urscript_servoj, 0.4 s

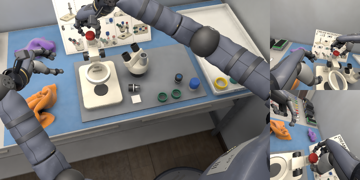R joints 85 -1 -53 43 52 -74 8, 733 18 1042, 0 0 -100, 89 46 0, 23, tips 9 21 124, 21 73 125, 7 45 69, -10 42 62, -22 41 55. L joints 57 24 -12 70 69 -81 22, 687 184 1047, -9 -74 -67, -99 13 0, 56, tips 15 -12 124, 24 -82 125, 7 -82 125, -10 -40 66, -21 -39 59. Torso joints 653. Base. Camera 158 287 1671, 39 -34 -86, -63 -78 2
servoj([1.4906, -0.0179, -0.9208, 0.7453, 0.9105, -1.2915, 0.1481]) # right
rq_move(193) # right
set_thumb([0.009, 0.021, 0.124]) # right
set_index([0.021, 0.073, 0.125]) # right
set_middle([0.007, 0.045, 0.069]) # right
set_ring([-0.010, 0.042, 0.062]) # right
set_little([-0.022, 0.041, 0.055]) # right
servoj([1.0026, 0.4177, -0.2126, 1.2191, 1.1984, -1.4079, 0.3896]) # left
rq_move(107) # left
set_thumb([0.015, -0.012, 0.124]) # left
set_index([0.024, -0.082, 0.125]) # left
set_middle([0.007, -0.082, 0.125]) # left
set_ring([-0.010, -0.040, 0.066]) # left
set_little([-0.021, -0.039, 0.059]) # left
set_torso([0.653])
set_base([0.000, 0.000, 0.0000])

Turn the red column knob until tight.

servoj([1.4908, -0.0181, -0.9209, 0.7444, 0.9103, -1.2916, 0.1479]) # right
rq_move(255) # right
set_thumb([0.002, 0.038, 0.124]) # right
set_index([0.029, 0.055, 0.123]) # right
set_middle([0.007, 0.045, 0.068]) # right
set_ring([-0.010, 0.042, 0.061]) # right
set_little([-0.021, 0.041, 0.055]) # right
rq_move(106) # left
set_thumb([0.015, -0.011, 0.124]) # left
set_index([0.024, -0.082, 0.126]) # left
set_ring([-0.010, -0.041, 0.066]) # left
set_little([-0.021, -0.039, 0.060]) # left
set_base([0.000, 0.000, 0.0004])
